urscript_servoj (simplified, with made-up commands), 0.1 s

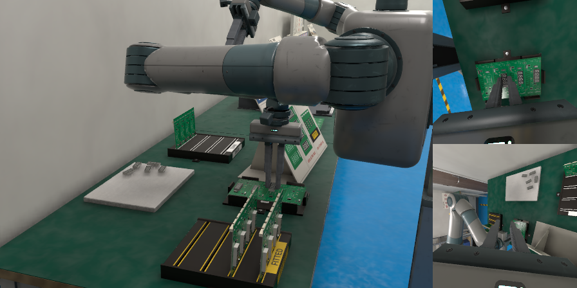R joints 105 64 -85 113 -47 70 48, 511 -200 367, -2 71 -71, 1 -71 -71, 30. L joints 88 1 -105 132 -101 81 53, 304 -49 54, 0 2 -100, 98 19 0, 15. Torso joints 669. Base. Camera -68 1005 516, 44 -85 -30, -89 -46 1
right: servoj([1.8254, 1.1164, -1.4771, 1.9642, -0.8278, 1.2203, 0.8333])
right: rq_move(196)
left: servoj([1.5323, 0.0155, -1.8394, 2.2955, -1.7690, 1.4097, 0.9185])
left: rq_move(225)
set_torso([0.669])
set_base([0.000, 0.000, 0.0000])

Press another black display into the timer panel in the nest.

left: servoj([1.5329, 0.0136, -1.8411, 2.2942, -1.7697, 1.4105, 0.9133])
left: rq_move(255)
set_base([0.000, 0.000, -0.0002])
